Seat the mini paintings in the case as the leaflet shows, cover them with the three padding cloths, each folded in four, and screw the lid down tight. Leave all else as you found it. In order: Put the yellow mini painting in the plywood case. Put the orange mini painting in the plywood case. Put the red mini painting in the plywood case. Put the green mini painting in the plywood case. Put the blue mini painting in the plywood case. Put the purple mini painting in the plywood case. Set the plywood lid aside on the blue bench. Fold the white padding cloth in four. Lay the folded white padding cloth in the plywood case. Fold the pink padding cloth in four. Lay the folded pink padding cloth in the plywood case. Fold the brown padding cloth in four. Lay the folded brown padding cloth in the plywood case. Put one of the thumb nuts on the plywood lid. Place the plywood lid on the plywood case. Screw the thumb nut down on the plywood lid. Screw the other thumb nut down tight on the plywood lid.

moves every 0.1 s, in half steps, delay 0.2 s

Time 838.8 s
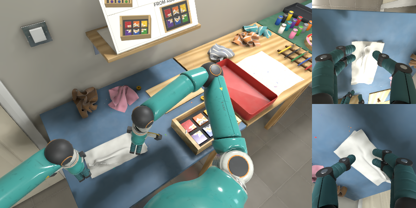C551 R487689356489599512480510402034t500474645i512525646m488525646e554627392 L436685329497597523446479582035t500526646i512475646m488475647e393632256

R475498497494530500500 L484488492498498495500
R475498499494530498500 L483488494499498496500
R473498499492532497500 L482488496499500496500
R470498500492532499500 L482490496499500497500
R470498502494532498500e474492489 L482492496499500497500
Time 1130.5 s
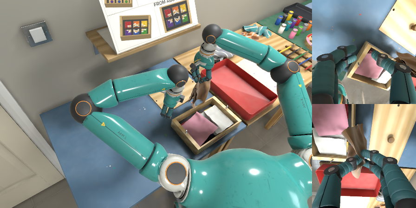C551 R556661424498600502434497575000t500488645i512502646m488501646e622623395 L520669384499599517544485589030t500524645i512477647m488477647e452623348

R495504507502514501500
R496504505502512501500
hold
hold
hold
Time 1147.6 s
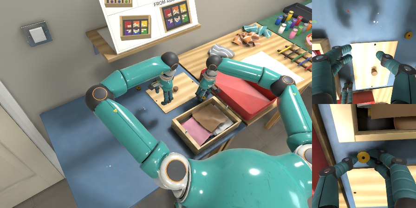C551 R572706436500600500417500444017t500480645i512516646m488512647e638651403 L512683415492599512448486584050t500534645i512467647m488467647e458627362

hold
hold
R500488500 L507502511500498500500
R500472500498500499500 L513506524501496498500
R501460503 L518510532
R503454503500498500500e497468497 L521510537500498500500
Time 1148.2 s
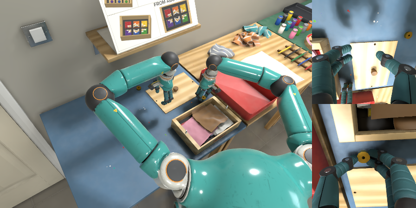C551 R572705436500600500417500444017t500480646i512516646m488512647e638650403 L512683416492599512447486584050t500534645i512467647m488467647e459627363

R508450503500492500500e501468496 L524512539500496500500
R512448502500484500500 L527512537e532500529
R518452502500478500500 L527514537
R520454503500472500500 L528510536
R525468501500468500500 L523512532500498500500
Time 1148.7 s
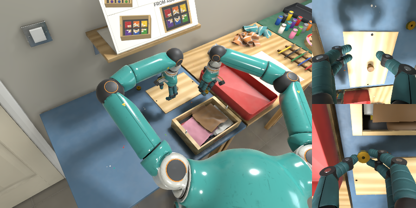C551 R574693437500600499421499439017t500480646i512516646m488512647e638644402 L518686426492599511445487582050t500534645i512467647m488467647e467628371

R528478499500468500500 L520508528
R529486498500468500500 L518508521
R529488498500468500500 L515506518501498498500
R530490494500468500500 L513506517
R532490493498468499500 L512506515
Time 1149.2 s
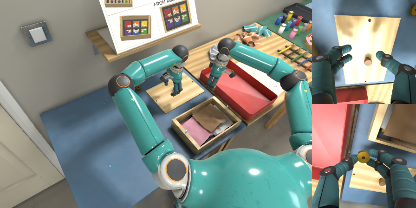C551 R581684437500600500442500419017t500480646i512516646m488512647e643640401 L524688434492599511444487582050t500534645i512467647m488467647e474630377

R532492493498468499500 L512504515498500499500
R531494492500468500500e531496492 L510504512
R531496492500468500500e531492490 L510504512
R531494490500468500500 L510504512
R529496489500468500500 L509506512499498497500
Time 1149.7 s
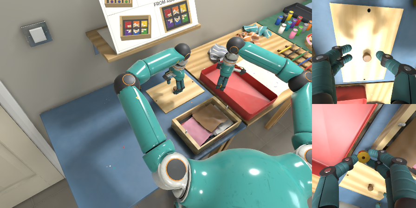C551 R590682435500600499470500405017t500480646i512516646m488512647e651640399 L528690438493599510443488581050t500534645i512467647m488467647e479631380

R529498489500468500500 L508506513
R527498489500468500500 L508508513498500499500
R526498486498466499500 L508508513498500499500
R527500484498468499500 L509508512496500499500
R527500484500468500500 L509508512
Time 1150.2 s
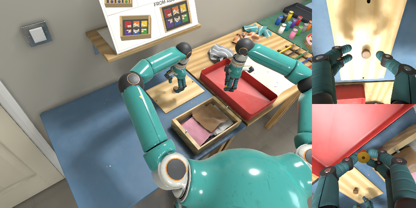C551 R598681432500600500501500400017t500480646i512516646m488512647e660640396 L530691442494599509442490581050t500534645i512467647m488467647e482632383

R527498484499468502500 L508510513499500497500
R527500484499468502500 L508510513499500497500
R525500484500468500500 L507510511497500497500
R523498483500470500500 L507510511
R519500483498476499500e522494487 L505510508496500499500
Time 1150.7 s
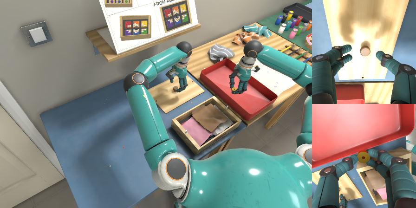C551 R605681427500600500532500405017t500480646i512516646m488512647e668642393 L533694445496600506442493581050t500534645i512467647m488467647e486635386

R516500485498478499500 L504508506
R515500488500482500500 L502506505499500497500
R512500491500486500500 L502504505
R506500496
R501500498
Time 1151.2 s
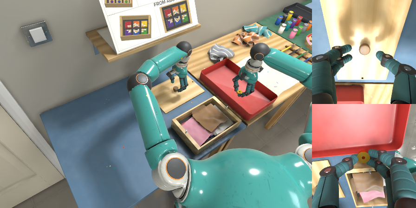C551 R610681423500600499553499415017t500480646i512516646m488512647e673641390 L534696448498600503442496581050t500534645i512467647m488467647e489637387

hold
hold
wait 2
L499506502498500499500
L497512501496500499500
L498518499496502499500
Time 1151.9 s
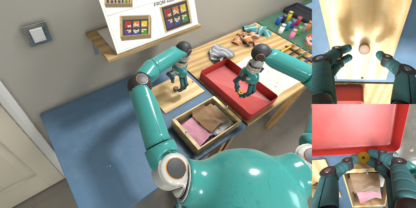C551 R611681422500600499556499417017t500480646i512516646m488512647e674641390 L534697448498600503442496581050t500534645i512467647m488467647e489637387

L498518499496502499500
L498516499
L500516500
L500514500498498499500
L500510500
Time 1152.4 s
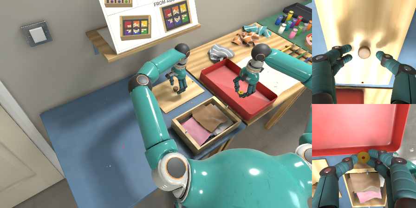C551 R611681422500600499556499417017t500480646i512516646m488512647e674641390 L534701448499600500443500582050t500534645i512467647m488467647e489640388

L500506500
hold
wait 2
Lt500496501i500505500m500506500
hold
Lt500495500i500505500
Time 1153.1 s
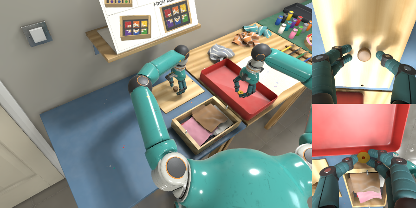C551 R611681422500600499556499417017t500480646i512516646m488512647e674641390 L534703448500600499442500582050t500534645i512467647m488467647e490641388

Lt500494500i500505500m500506500
Lt500494500i500505500m500506500
Lt500495500i500505500m500506500
Lt500494500i500505500m500506500
Lt500494500i500505500m500506500
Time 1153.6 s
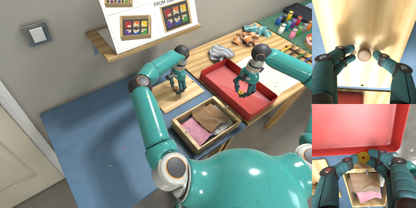C551 R611681422500600499556499417017t500480646i512516646m488512647e674641390 L534703448500600499442500582035t500526646i512474647m488475647e490641388

Lt500494500i500505500m500506500
Lt500500499i500505500m500506500
Li500505500m500501499
Li500505500m500501499
Li500505500
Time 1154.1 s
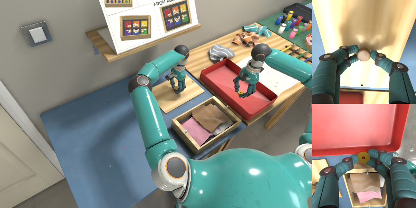C551 R611681422500600499556499417017t500480646i512516646m488512647e674641390 L534703448500600499442500582022t500521646i512481647m488482647e490641388

Lt500497499i500502499m500504499
Lt500489497i500507497m500509497
Lt500483494i500512495m500514495
Li500512495
Lt500488496i500509497m500510497
hold
Lm500510496
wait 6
L498488499
L499476497
L500464494503502499500t500487495m500511496
L502456490t500485494i500511496m500513495
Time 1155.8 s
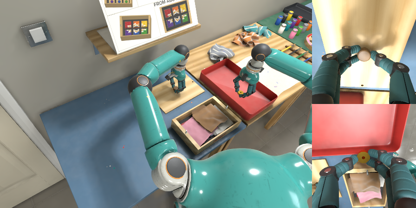C551 R611681422500600499556499417017t500480646i512516646m488512647e674641390 L533703448500600499442500582018t500520645i512485646m488484646e489641388

L505454485500500500500t500483493i500512495m500514494
L512458479i500513495m500515494
L513462475t500483493
L515464471i500512495
L516468468
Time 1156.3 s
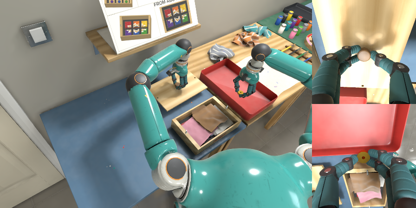C551 R611681422500600499556499417017t500480646i512516646m488512647e674641390 L535692444500600500443500582018t500520645i512485646m488484646e488635386

L519470466e496472488
L519474464e497476490
L521478461e495484492
L523484459500502500500e495486492
L523488459
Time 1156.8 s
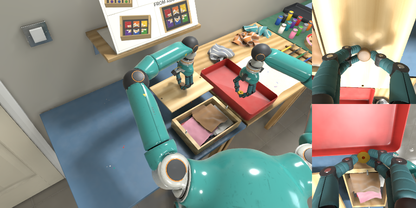C551 R611681422500600499556499417017t500480646i512516646m488512647e674641390 L540683435500600500443500582018t500520645i512486646m488485646e486629383

L523492459
L523494459498500499500
L524492458
L522494457
L521496459
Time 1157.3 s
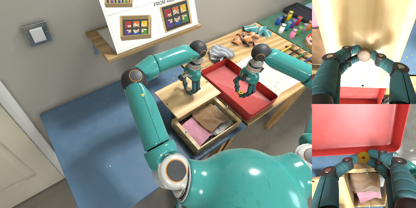C551 R611681422500600499556499417017t500480646i512516646m488512647e674641390 L546681424500600500443500582018t500520645i512486646m488485646e485626382

L523496459
L526496458
L526496458
L524498458
L524500458
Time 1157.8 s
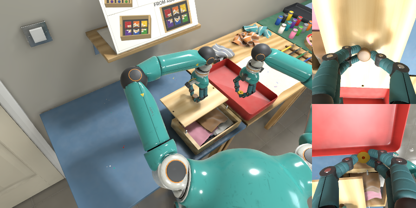C551 R611681422500600499556499417017t500480646i512516646m488512647e674641390 L553680413500600500443500582018t500520645i512486646m488485646e485624381

L523500459
L523500459
L523500459e513486498
L523500461e513486498
L520502467e513490500
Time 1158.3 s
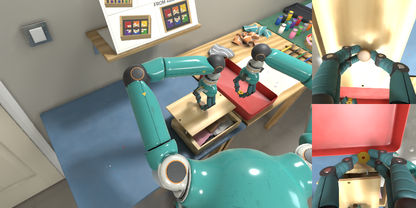C551 R611681422500600499556499417017t500480646i512516646m488512647e674641390 L559680401500600500443500582018t500520645i512486646m488485646e488622381

L517502472
L512500479
L511500483500502500500
L506500489
hold
